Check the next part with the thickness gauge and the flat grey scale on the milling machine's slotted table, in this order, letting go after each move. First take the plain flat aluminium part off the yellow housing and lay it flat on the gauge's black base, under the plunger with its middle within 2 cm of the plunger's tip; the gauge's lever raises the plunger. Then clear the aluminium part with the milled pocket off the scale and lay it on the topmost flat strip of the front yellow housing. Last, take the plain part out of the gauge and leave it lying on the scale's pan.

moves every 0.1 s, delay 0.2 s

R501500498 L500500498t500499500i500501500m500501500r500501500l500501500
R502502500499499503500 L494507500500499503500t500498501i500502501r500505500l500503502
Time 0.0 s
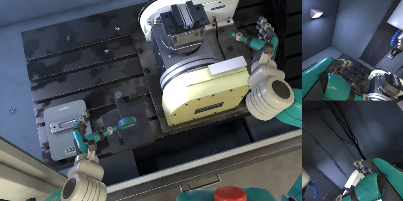C568 R552633344444513582583518553063t510492581i514569582m503570583r492570580l481569568e601647290 L479657303553535577585476452064t510508581i514431582m503430583r492430580l481431568e446677244

R504505503496497508500 L484518502501498508500t500482503i500509502m500506500
R507509507493494515500 L476529503501497513500t500496500i500503500m500504500
R509511510490492520500 L471537504501497517500t500482502i500509502m500504501
R511513512488491525500 L475541504501496519500t502468495i499517500m500508500
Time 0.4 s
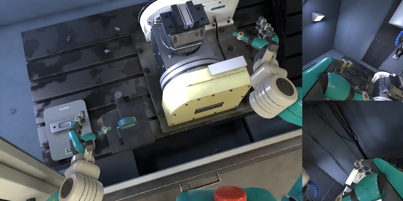C568 R554635345439511579578530556063t510492581i514569582m503570583r492570580l481569568e603649289 L473664304548540578588485454052t510498584i514437584m503435583r492434580l481434569e444679236

R512515512487491528500 L483544503501496519500t500497501i500503500m500503500
R512517513487491529500 L494546502500496519500t500509498i500503498m500509499r500511500l500509503
R512517513487492530500 L503547501500496519500t499525499i501487499m500495500r500501500l500501500
R511517513488493530500 L511547500501496519500t500516498i500491499r500498500l500499499
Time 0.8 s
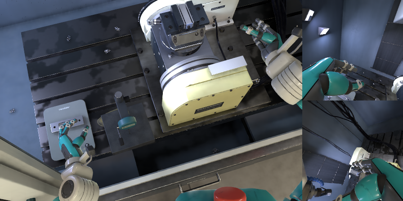C568 R558641351427499569551566555063t510492581i514569582m503570583r492570580l481569568e608655287 L465683306531550581591510459035t510487584i514445584m503440583r492437580l481436570e445683226

R510517511489494530500 L517547499502496519500l500495498e519538506
R509518510489495530500 L519544499502496519500e522536507
R508517510489496531500 L520539499501496519500e524533507
R507517511489498531500 L518533499501496519500
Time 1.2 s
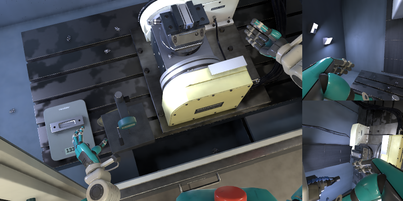C568 R562648356427477564511589545063t510492581i514569582m503570583r492570580l481569568e611661285 L470703307512555583587535464057t510503582i514436583m503435583r492435580l481435569e452698228

R507517511490500531500 L516527500501496519500
R506517510490501531500 L514522500501496519500
R504517509490502531500 L512518500502496519500
R502517509490504531500 L511515501502496519500
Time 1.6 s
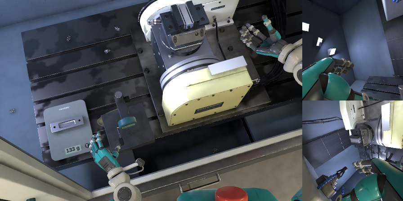C568 R565654361439459567474591532063t510492581i514569582m503570583r492570580l481569568e611664285 L476714307494555583577555469058t510503582i514436583m503435583r492435580l481435569e460706229

R501516510489506531500 L510512501501496518500
R500515510490508530500 L508509501501496518500
R499515510490510530500 L507507501501496518500
R498516510491512531500 L507505501501497519500
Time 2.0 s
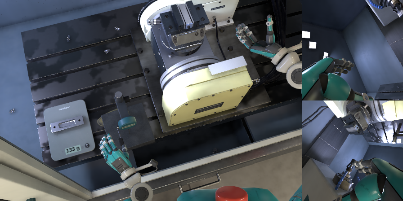C568 R567661367466448578437575523063t510492581i514569582m503570583r492570580l481569568e610670286 L481720308475549583561575474058t510503582i514436583m503435583r492435580l481435569e467712232

R498516510491513531500 L506504501501496519500e508503512
R498515509490514530500 L506503502501496518500
R498514508490515529500e485511511 L506503502501496518500
R498514508489516528500e483510512 L506503501501496519500
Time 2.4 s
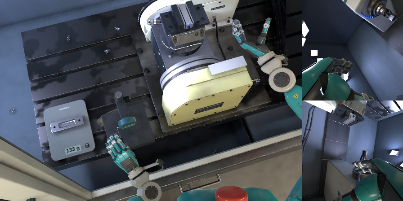C568 R568669373509455589413540529063t510492581i514569582m503570583r492570580l481569568e606675289 L484723309456537582537591478058t510503582i514436583m503435583r492435580l481435569e472715237

R498514507488517528500 L506503501501496519500
R498511506488517528500 L506503502501497518500
R498511506487517528500 L506503502501497518500
R498511505485518528500 L504502500501497514500
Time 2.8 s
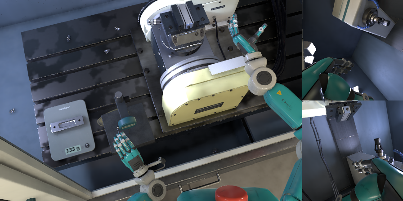C568 R569675377544481588412509546063t510492581i514569582m503570583r492570580l481569568e599679294 L486724311443522579512597481058t510503582i514436583m503435583r492435580l481435569e477716240

R498511504484518528500 L501501499
R498511502484517528500
R499510501484517528500
R501509500483518527500
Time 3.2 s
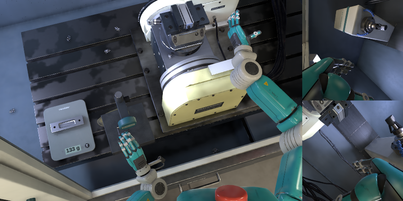C568 R569682379565523573427489568063t510492581i514569582m503570583r492570580l481569568e591679298 L487724311439514578500598482058t510503582i514436583m503435583r492435580l481435569e478716242

R501510499482517527500
R501510498483516527500
R501509497485515525500
R502507495487513521500
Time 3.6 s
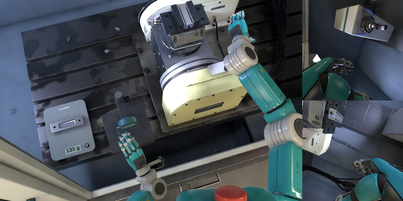C568 R569688379562565545453485587063t510492581i514569582m503570583r492570580l481569568e582677302 L487724311439515578500598482058t510503582i514436583m503435583r492435580l481435569e478716242

R501505495490510517500
R500503495494506510500
R500501496497502504500
hold
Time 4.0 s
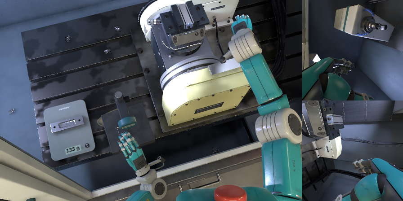C568 R569691378548584525470489595063t510492581i514569582m503570583r492570580l481569568e577674303 L487724311439515578500598482058t510503582i514436583m503435583r492435580l481435569e478716242

R500499497
hold
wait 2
R500498495 L499499498
R500498494 L499498497
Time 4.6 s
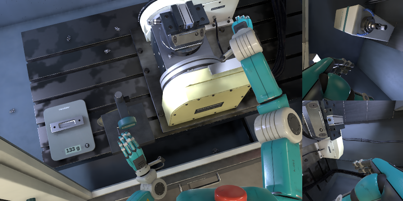C568 R569691378548584524470490595063t510492581i514569582m503570583r492570580l481569568e577673303 L487724311439515578500598482058t510503582i514436583m503435583r492435580l481435569e478716242

hold
hold
hold
R499500497 L500500499
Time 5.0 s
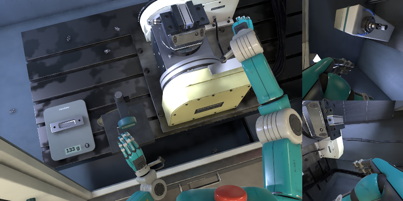C568 R569691377548584524470490595063t510492581i514569582m503570583r492570580l481569568e578674303 L487724311439515578500598482058t510503582i514436583m503435583r492435580l481435569e478716241

R499503497e497502501 L500503499e502504500
R500509497e496510501 L499509498e503511499
R500515497e495518501 L499516498e503518498
R499521497e495523501 L500521499e504523498
R499526497e495527501 L500526499e505525499
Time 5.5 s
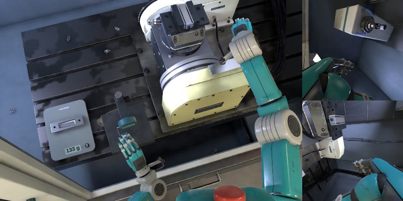C568 R569695377548584524470490595063t510492581i514569582m503570583r492570580l481569568e578678303 L487728311439515578500598482058t510503582i514436583m503435583r492435580l481435569e479720241

R500527497e496527501 L500527498e505524500
R500523497e496524501 L500524498e503523500
R500521497e496523501 L499521499e502522500
R500521497e496522501 L499520499e501522500
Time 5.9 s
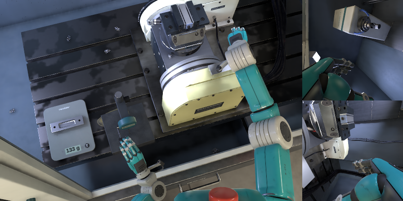C568 R569706377548584524470490595063t510492581i514569582m503570583r492570580l481569568e577690303 L487739311439515578500598482058t510503582i514436583m503435583r492435580l481435569e481731240

R499521497e496522501 L500521498e501522501
R499520497e496522502 L500521498e501522501
R499520498e496522502 L499520499e501522500
R500519498e496522502 L499519499e501522500
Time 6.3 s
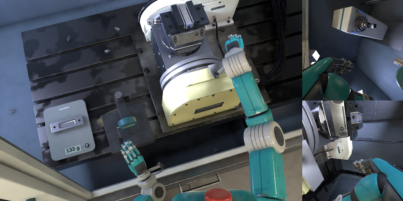C568 R569714377548584524470490595063t510492581i514569582m503570583r492570580l481569568e577698303 L487747311439515578500598482058t510503582i514436583m503435583r492435580l481435569e481738239

R500519497e497522502 L500520498e501522500
R500519497e497522501 L500520498e501522500
R500520497e497522502 L500520499e501522501
R499520497e496522502 L499519499e501522501
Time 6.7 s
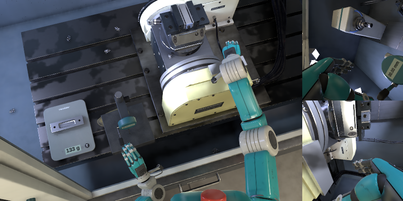C568 R569724377548584524470490595063t510492581i514569582m503570583r492570580l481569568e577710304 L487757311439515578500598482058t510503582i514436583m503435583r492435580l481435569e481750239

R500516498e496521502 L499516499e499521500
R500509498e496515502 L500510499e499517499
Re495507501
L499500498
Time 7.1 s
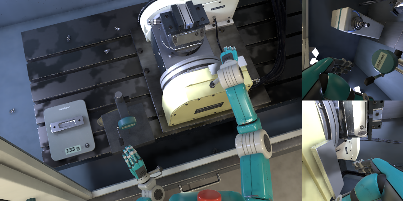C568 R569731377548584524470490595063t510492581i514569582m503570583r492570580l481569568e576719304 L487764311439515578500598482058t510503582i514436583m503435583r492435580l481435569e481758238

hold
hold
hold
R497509500t500505501i500495501m500495500r500495500l500496502 L500512499
R495518502 L500525500
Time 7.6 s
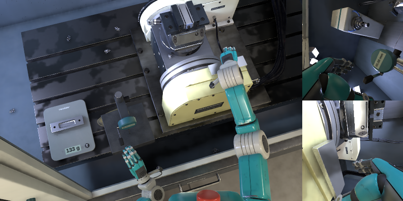C568 R569731377548584524470490595063t510492581i514569582m503570583r492570580l481569568e575719304 L487764311439515578500598482058t510503582i514436583m503435583r492435580l481435569e481759238

R496519502t500506500i500494500m500495500r500495500 L501531501
R498515500t500505500i500496500m500495500r500495500 L500529502
R499509498t500504500i500496500m500495500r500495500l500496502 L495518505
Rt500505500i500495500m500495500r500495500l500488503 L490505510
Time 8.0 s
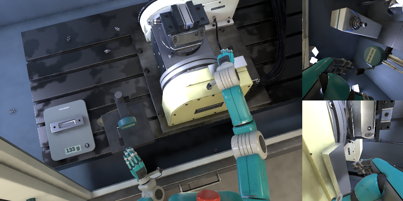C568 R568737379548584524470490595055t510498582i514563583m503565583r492565580l481565569e574722304 L487774311439514578500598482058t510503582i514436583m503435583r492435580l481435569e487759242

Rt500505500m500495500r500495500 L488499513499500500500
Ri500496500m500495500r500495500l501496501 L489496513
Rt501505500i500496500m500495500r500495500l500496500 L492490509
Rt501505500i500496500m500495500r500495500 L495484504
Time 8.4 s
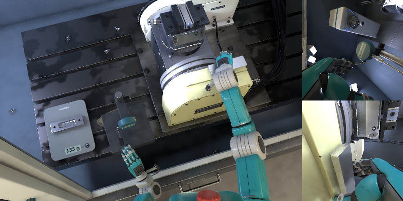C568 R568739379548584524470490595047t509502582i514558583m503559583r492559580l481555572e574722304 L484777315439515578500598482058t510503582i514436583m503435583r492435580l481435569e488758246

Rt501505500i500496500m500495500r500495500 L498480501
Rt501500500i500495500m500495500r500495500l500497500 L499480501
Ri500495500m500501500r500495500l500497500 L498483502m500497499
Ri500495500m500502500r500495500l500497500 L498486502
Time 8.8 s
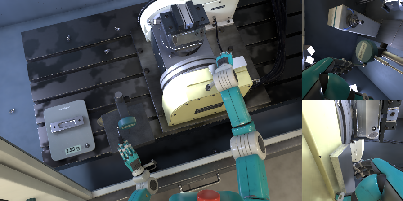C568 R568739379548584524470490595039t509504582i514554583m503554583r492553580l481551572e574722304 L482772318439515578500598481057t510503582i514436583m503437583r492435580l481435569e484758246

Rr500495500l500496500 L499491501m499495499
R500499497t501510500i500496499m500496499l500498500 L500496498
R500496497t502515499i500494499m500494499 L503501493i500499500m499495500
R500493497 L507504487
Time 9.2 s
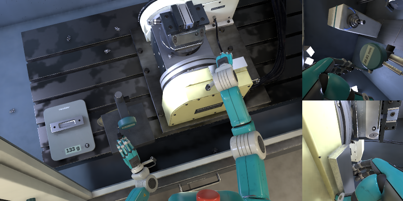C568 R568739379548584524470490595038t509503582i514549583m503554583r492546580l481547573e574722304 L481766320439515578500598481057t510503582i514436583m503437583r492435580l481435569e482757245

R500490498t501516498i500493498m500496499 L510506484m501500500
R500489497t500517498i499490498m500495499 L510507483m501502500
R499492497t500519497i499488497m500494499 L506504488
R499495497t500520496i499487497 L502501494
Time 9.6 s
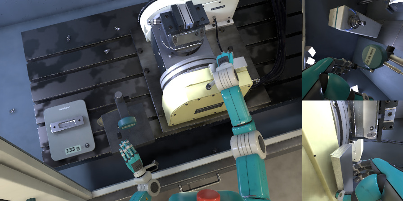C568 R568736379548584524470490595034t510507582i514550583m503551582r492545580l481546573e574721304 L485768315439515578500598481059t510503582i514435583m502433583r492435580l481435569e483758241

Rt500523495i500486496m500493498 Lm500501500
Rt501525494i500484496m500492498
R499499496t501526494 L499497499499500500500t500505499i500495499m500496500r500495500l500497498
R494498492501499500500 L497484499494499500500m500495500
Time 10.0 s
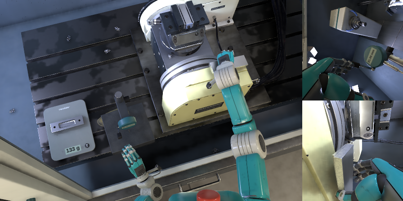C568 R568735379548584524470490595033t509507582i514550583m502551583r492545580l481546573e573720304 L486769313439515578500598481058t510503582i514435583m503435583r492435580l481435569e483759240

R488497487501497499500 L495470500488497499500
R480496482500495499500 L493460500484497499500l501500500
R474495478500493500500 L493456500482497499500
R470495474501492500500 L493454500482498499500
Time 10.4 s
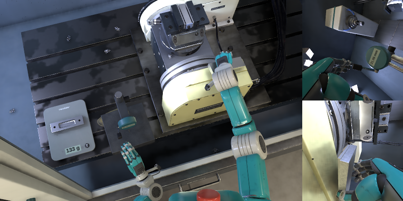C568 R565734376548584526467489594032t509508582i515550583m502550582r492545580l481546573e575723303 L484761313437525574502595469064t510508581i514430582m503430583r492430580l481432567e479758236

R468495473501491499500i499483495m501492498 L493455501482498499500
R468495472501491499500 L492458502482497499500e498495522
R468495472500491499500 L491462504482497499500
R468496472500491499500 L490467506481497499500
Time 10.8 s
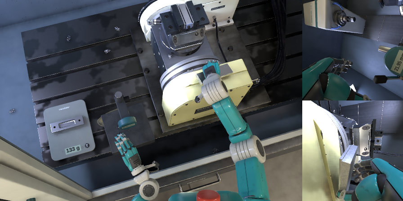C568 R552732366545583533456489589032t508508582i515550583m502550583r492545580l481547573e574729301 L481743314435545562505584446064t510508581i514430582m503430583r492430580l482433568e477757239

R467497472501490499500 L488472508481497499500
R468498472501490499500 L486480510481497499500
R468498472500491499500 L485487513481497498500
R468498472500491499500t504525493e487501499 L482496517482496497500
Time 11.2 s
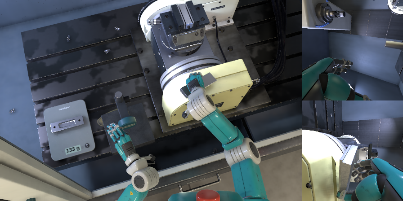C568 R538731355541582540444489582032t508508582i516550583m503550583r492545580l481547573e570732300 L477731317434560545510566425064t510508581i514430582m503430583r492430580l482433568e477752253

R468499472501490499500 L477503520482496497500
R469499472501490499500 L470508523482496496500
R469500472500491499500e485499500 L464509526483496496500
R468501472500491498500e487494502 L458508526486496496500
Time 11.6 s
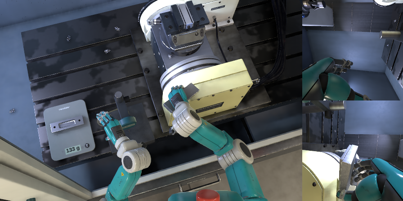C568 R526731345537581545434489574032t509508582i516550583m503550583r492545580l481547573e566733299 L469730323435571526515546412064t510508581i514430582m503430583r492430580l482433568e477746261

R469501473501490498500e489490504 L453506525488496495500
R471501474501491499500e489488504 L451504524490496495500
R474502477500492499500e487491502 L452503522492497495500
R479501482500493499500e487495499 L460503518494498496500
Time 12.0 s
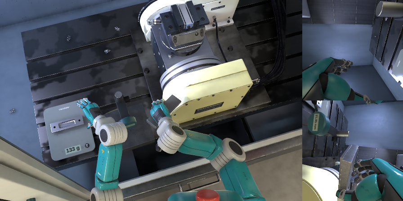C568 R511732333532580551423490563032t510508582i516550583m503550583r492545580l481547573e559730300 L450734336440580503524522405064t510508581i514430582m503430583r492430580l482433568e473733271

R485500486500495500500 L469502513496498498500
R493500491500497500500 L482500506498499499500
R499500496 L494500500
hold
